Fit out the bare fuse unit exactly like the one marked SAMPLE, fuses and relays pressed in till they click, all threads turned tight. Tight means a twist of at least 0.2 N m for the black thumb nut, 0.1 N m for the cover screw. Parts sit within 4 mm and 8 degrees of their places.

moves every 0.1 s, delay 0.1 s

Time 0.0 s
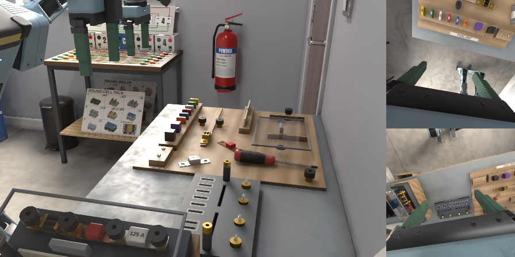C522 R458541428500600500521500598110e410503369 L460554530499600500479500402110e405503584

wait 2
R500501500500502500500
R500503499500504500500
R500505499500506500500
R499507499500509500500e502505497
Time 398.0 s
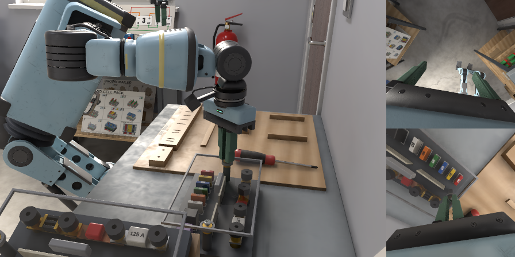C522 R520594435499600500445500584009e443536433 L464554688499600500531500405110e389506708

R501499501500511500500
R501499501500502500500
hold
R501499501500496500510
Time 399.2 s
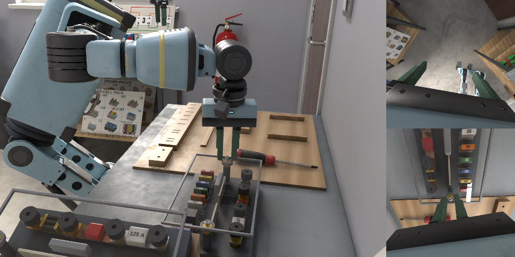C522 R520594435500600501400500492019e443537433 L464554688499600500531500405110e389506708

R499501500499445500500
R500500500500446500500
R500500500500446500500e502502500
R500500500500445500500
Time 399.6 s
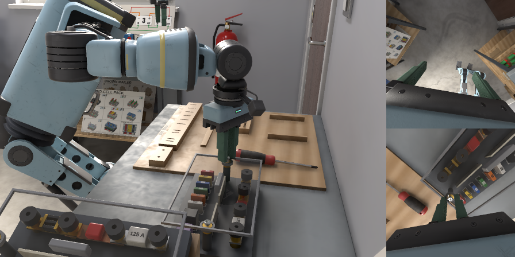C522 R520594435499600500438500422019e443537433 L464554688499600500531500405110e389506708

R500500500500445500500
R500500500501445500500e501502500
R500500500501445500500
R500500500500445500500
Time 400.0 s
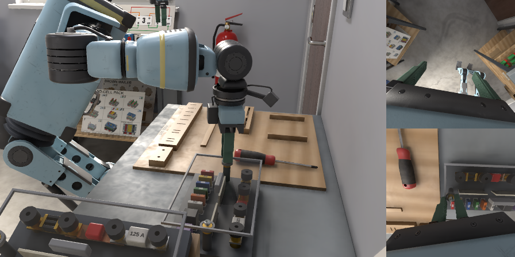C522 R520594435499600501515501401019e443537433 L464554688499600500531500405110e389506708

R500499500500445500500
R500500500500445500500e500504499
R500500499500446500500
R501500500500445500500
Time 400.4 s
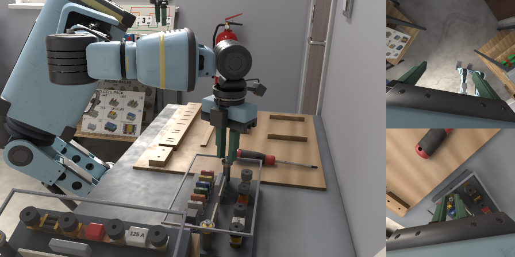C522 R520594435500600500583500444019e443538432 L464554688499600500531500405110e389506708

R500501500500445501500
R500500501501445500500
R500500500501445500500e499502500
R500500500500445500500
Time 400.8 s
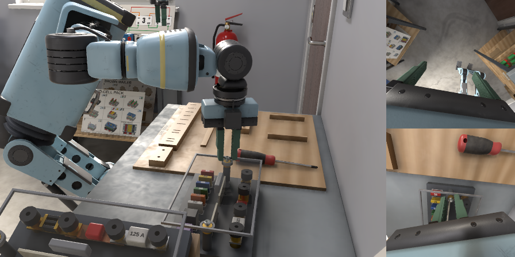C522 R520594435499600500597500522019e443538432 L464554688499600500531500405110e389505708

R500500500500446500500
R500500500500446500500
R500500500500445500500e501502500
R500500500500449500500
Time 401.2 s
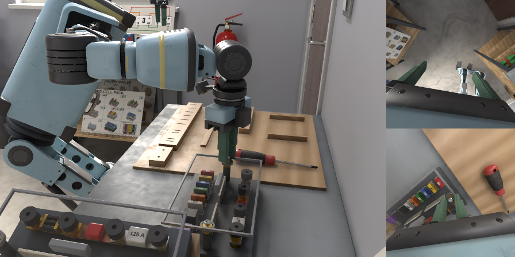C522 R520594435500600500550500586019e443538433 L464554688499600500531500405110e389506708

R500500500500468500500
R500500500500488500500
hold
hold
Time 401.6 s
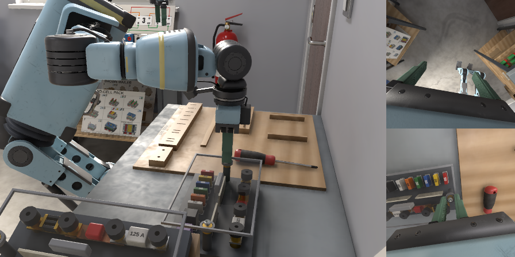C522 R520594435500600500513500599019e443538432 L464554688499600500531500405110e389506708

R500500500500523500481
R500500500500546500500e501501500
R500499500500555500500
R500499501500555500500
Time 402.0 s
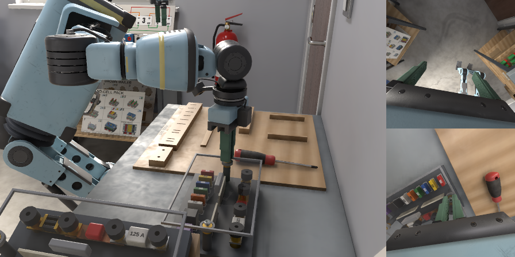C522 R520594435500600500554500584010e443538432 L464554688499600500531500405110e389506708

R500499500500555500500e500500500
R500499500500555499500
R500499500500555499500
R500499501500555500500e501500500
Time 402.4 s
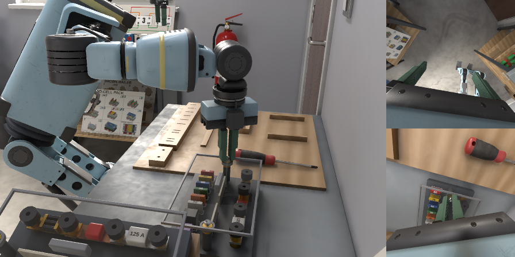C522 R520594435500600500598500518009e443538433 L464554688499600500531500405110e389506708

R500499501500555500500
R500499501500555499500
R500499500500555499500e500500500
R500499500500555499500
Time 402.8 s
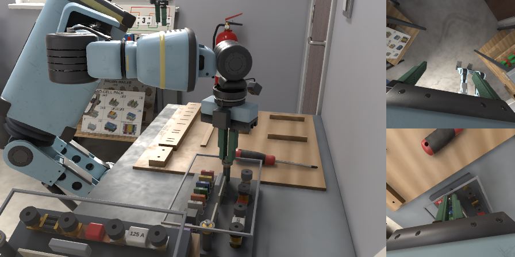C522 R520594435500600500580500440009e443537433 L464554688499600500531500405110e389506708

R500499500500554499500
R500499501500554500500e500499500
R500499501500555500500
R500499501500555500500e500500500
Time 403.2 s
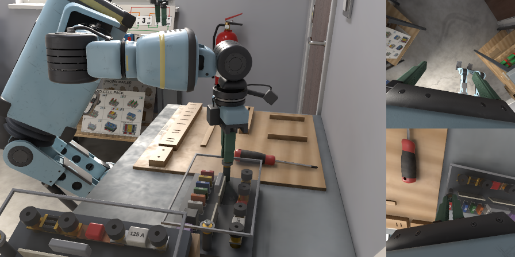C522 R521594435500600500511500401009e443537433 L464554688499600500531500405110e389506708

R499499501500555500500
R500499501500555500500
R500499501500555500500e500501500
R500499501500555500500
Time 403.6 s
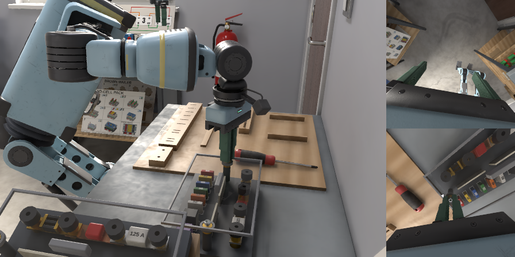C522 R520594435500600500434500425009e443537433 L464554688499600500531500405110e389506708

R500499501500555500500
R500499501500555500500e500500500
R500499501500555500500
R500499501500555500500
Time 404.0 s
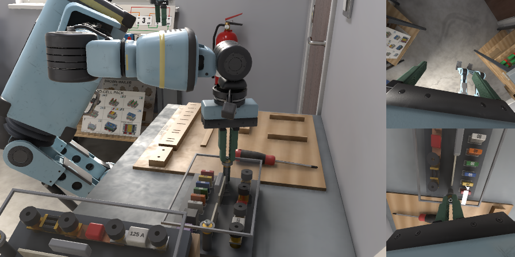C522 R520594435500600500400500497009e443537433 L464554688499600500531500405110e389506708

R500499501500555500500e501500500
R500498501500555500500
R500498501500555500500
R500498501500551500500e500501500
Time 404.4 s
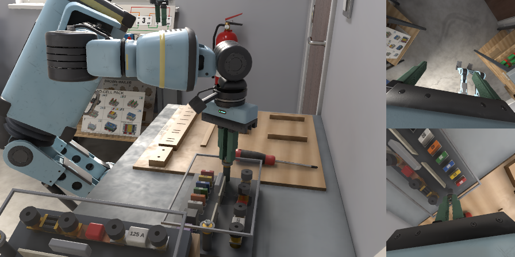C522 R520594435500600500430500571009e443536433 L464554688499600500531500405110e389506708

R500498501500532500500
R500498501500512500500
hold
hold
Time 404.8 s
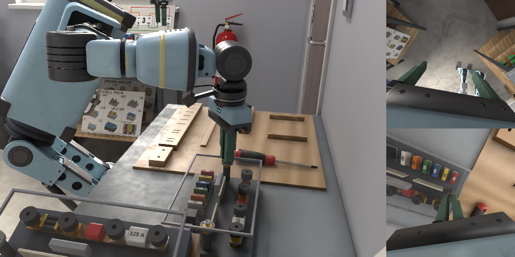C522 R520594435500600500463500593009e443537433 L464554688499600500531500405110e389506708

R500498501500476500510
R500498501500453500500
R500499500500445500500
R500501499500445500500e501502500
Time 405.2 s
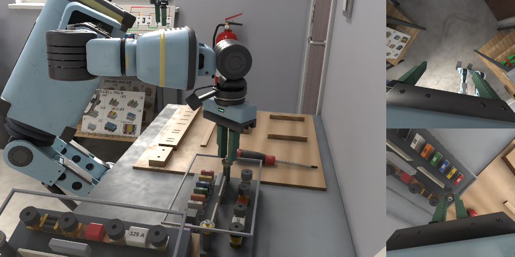C522 R520594435500600500427500568019e443536433 L464554688499600500531500405110e389506708

R500501499500445500500
R500500500500445500500
R499500500500445500500e499503499
R500500500500445500500
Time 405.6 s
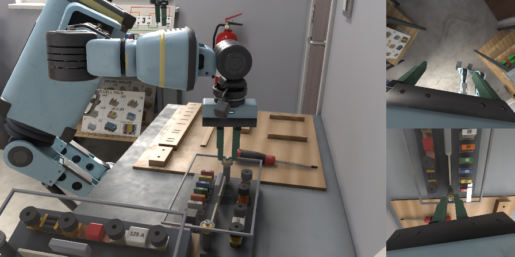C522 R520594435500600500400500492019e443536433 L464554688499600500531500405110e389506708

R501500500500445500500
R500501500500445500500
R500500500500446500500
R499500500500446500500e500502500
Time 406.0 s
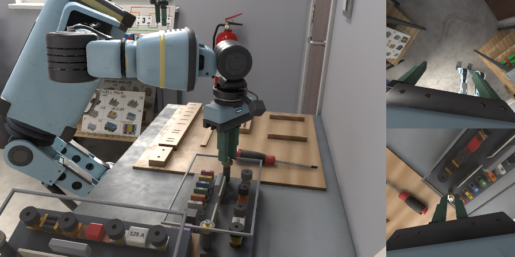C522 R521594435500600500438500422019e443537433 L464554688499600500531500405110e389506708

R500500500500445500500
R500500500500445500500
R500499500500445500500
R500500500500445500500e499504499
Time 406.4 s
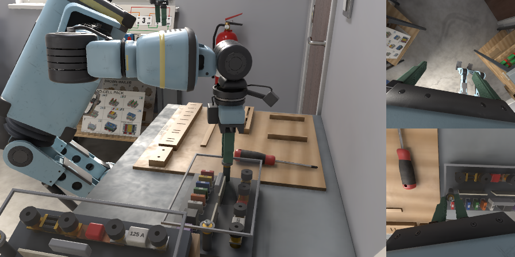C522 R520594435499600500515500401019e443537433 L464554688499600500531500405110e389506708

R500500500500445500500
R501500500501445500500
R500501500500445501500
R500500501500445500500
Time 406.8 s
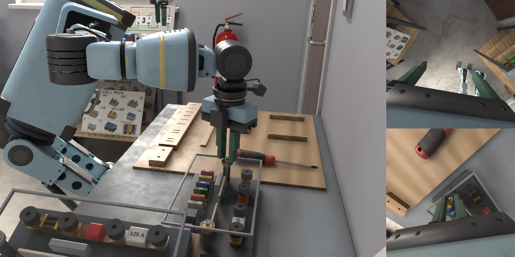C522 R520594435499600500583501444019e443538432 L464554688499600500531500405110e389505708

R500500501500445500500e499503500
R500500500500445500500
R500500500500445500500
R500499499500445500500
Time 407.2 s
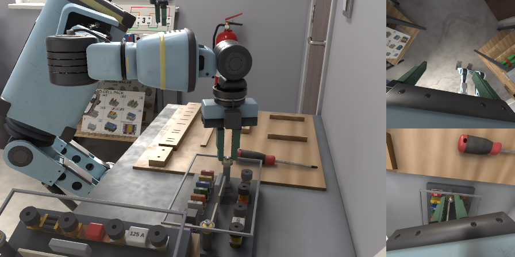C522 R520594435500600500597500523019e443538433 L464554688499600500531500405110e389506708

R500500500500445500500
R500500500500445501500e501502500
R500500500500445501500
R500500500500449500500
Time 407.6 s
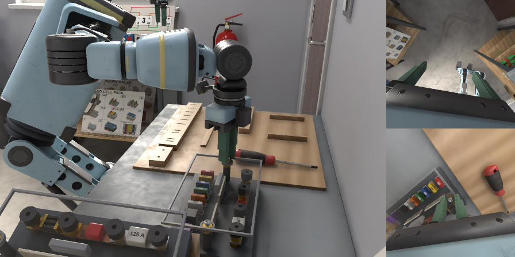C522 R520594435499600500550501587019e443538433 L464554688499600500531500405110e389506708

R499500500500468500500
R500500500500488500500
hold
hold
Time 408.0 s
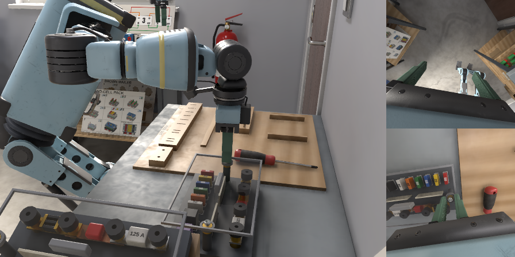C522 R520594435500600500512500599019e443538433 L464554688499600500531500405110e389506708

R500500500500523500481e501502500
R500500500500546500500
R500500500500555500500
R500500500500555499500e500500500
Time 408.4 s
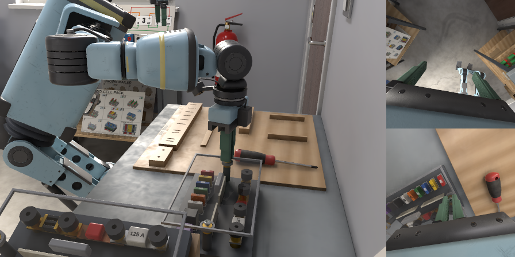C522 R520594435499600500553501585010e443538433 L464554688499600500531500405110e389506708

R500500500500555499500
R500500500500555499500
R500500500500555499500e498502499
R500500500500555499500
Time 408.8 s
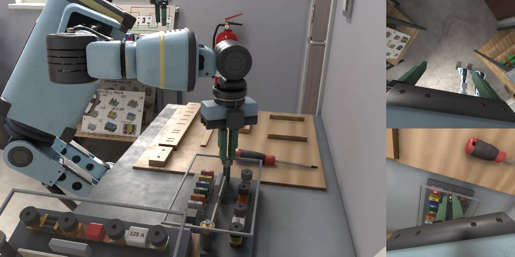C522 R520594435500600500598500518009e443538433 L464554688499600500531500405110e389506708

R500499500500555500500
R500499500500555500500
R500499500500555499500
R500499500500555499500e499501500
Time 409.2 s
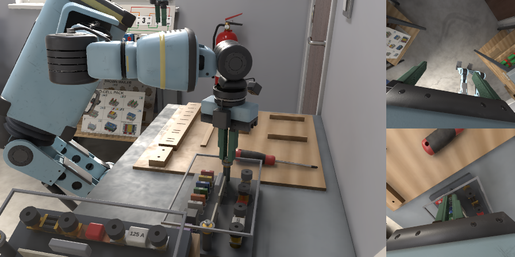C522 R520594435499600500580500440009e443538432 L464554688499600500531500405110e389505708

R500499500500555500500
R500499500499555500500
R500499500499555500500
R499499500499554499500e500500500
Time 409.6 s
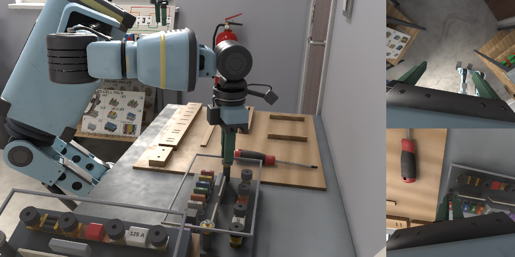C522 R521594435499600500511500401009e443537433 L464554688499600500531500405110e389506708

R499499500499554499500
R499499501500555500500
R499499501500555500500e502500500
R500499501500555500500
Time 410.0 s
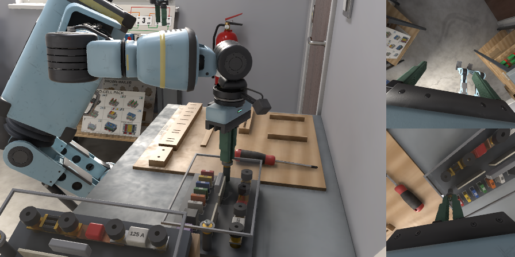C522 R520594435499600499435499424009e443537433 L464554688499600500531500405110e389506708

R500499501500555500500
R500499501500555499500e501500500
R500499501500555499500
R500499501500555499500
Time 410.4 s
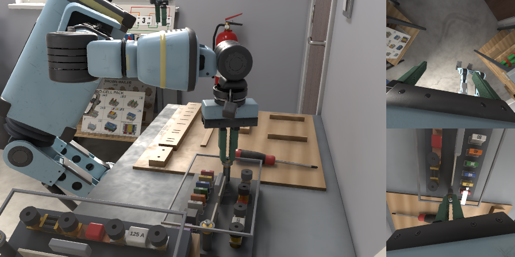C522 R520594435499600499400499496009e443537433 L464554688499600500531500405110e389506708

R500499501500555500500e500500500
R500499501500555500500
R500499501500555499500
R500499501500551499500e500500500
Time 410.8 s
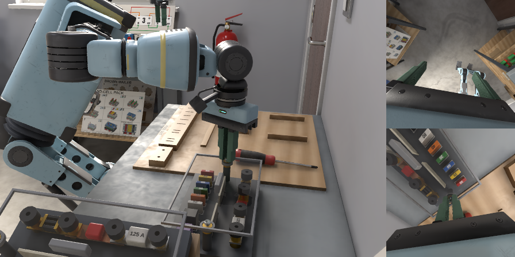C522 R520594435499600500430499571009e444537433 L464554688499600500531500405110e389506708

R500499501500532500500
hold
R500499501500502500500
hold
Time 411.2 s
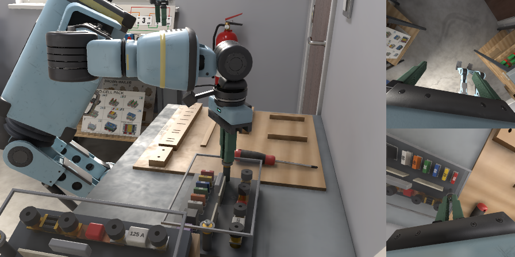C522 R520594435499600500462500592009e443537433 L464554688499600500531500405110e389506708

hold
R500499501500476500510
R500499501501454500500
R500499500501445500500e498503499
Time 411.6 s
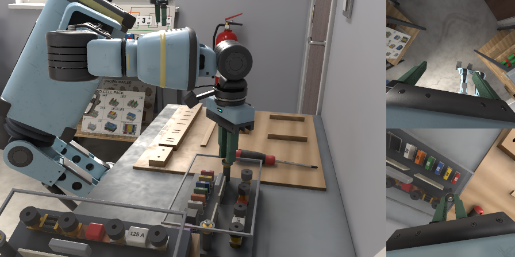C522 R520594435499600500442500581019e443536433 L464554688499600500531500405110e389506708

R500500499500445500500
R500501499500445500500
R499502500500445501500
R500499500500445501500e500503500
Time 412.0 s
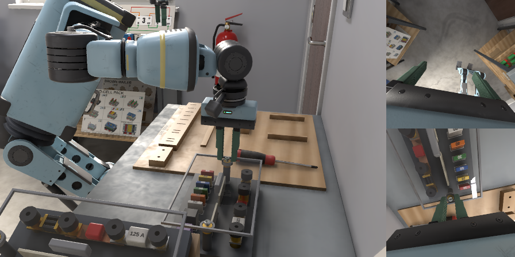C522 R520594435499600500401499512019e443537433 L464554688499600500531500405110e389505708

R500499500500445500500
R500500500501445500500
R500500500501445501500
R500500500500445500500
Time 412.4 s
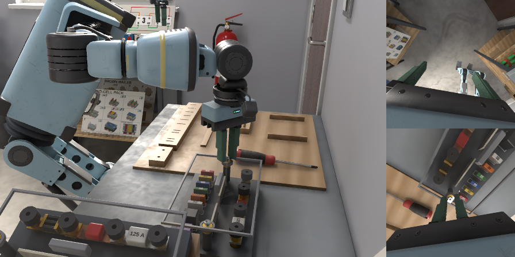C522 R520594435499600500424499436019e443537433 L464554688499600500531500405110e389506708

R500500500500445500500e500502500
R500500500500446500500
R500500500501446500500
R500500500501445501500e500501500
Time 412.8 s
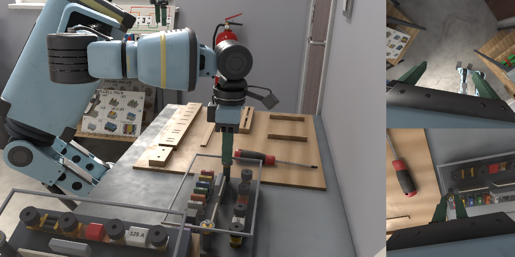C522 R520594435499600499495499400019e444538433 L464554688499600500531500405110e389506708

R500500500500445501500
R500500500500445500500
R500500500501445500500e498503499
R500500500501445500500
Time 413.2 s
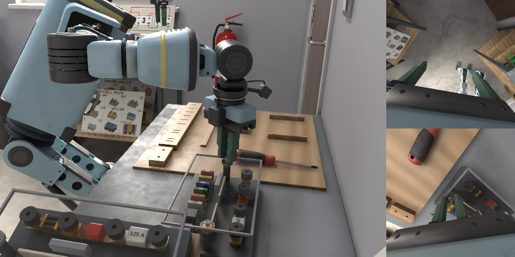C522 R520594435499600499570500428019e443537433 L464554688499600500531500405110e389506708

R501500500500445500500
R500501500500445501500
R500500500500445501500
R500500500500445500500e500502500
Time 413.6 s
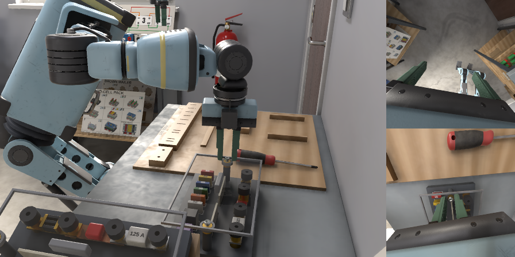C522 R520594435499600499600501503019e443538432 L464554688499600500531500405110e389505708

R500500500501445500500
R500500500501445501500
R500500500500445501500
R500500500500445500500e500502500
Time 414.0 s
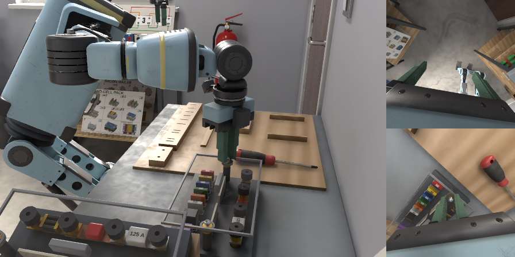C522 R520594435499600500566501575019e443538433 L464554688499600500531500405110e389506708

R500500500501449500500
R500500500501468500500
R500499500500489500500
hold
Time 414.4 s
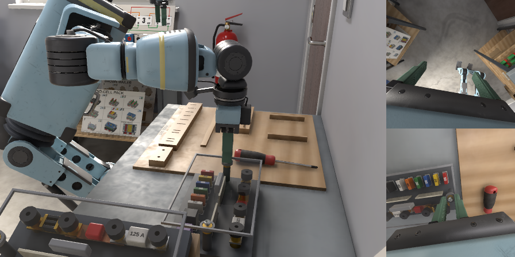C522 R520594435500600500513500599019e443538433 L464554688500600500531500405110e389506708

hold
R500501500500523500481
R500501500500546500500
R500500500500554500500e501501500
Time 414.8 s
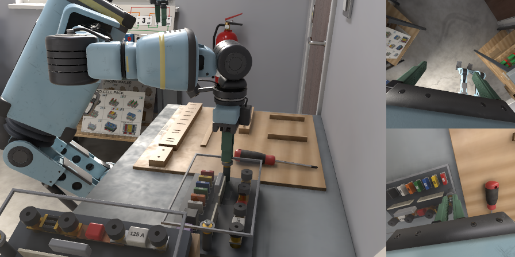C522 R520594435500600500535500594010e443538433 L464554688499600500531500405110e389506708

R500500501500554500500
R500500501500555500500
R500500501500555500500e501500500
R500500500500555500500
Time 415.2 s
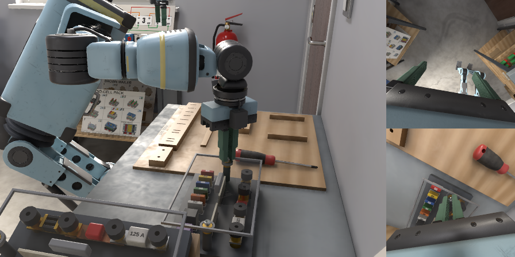C522 R520594435499600500592501538009e443538433 L464554688499600500531500405110e389506708

R500500500500555500500
R500500501500555500500e499500500
R500500501499555499500
R500500501499555500500
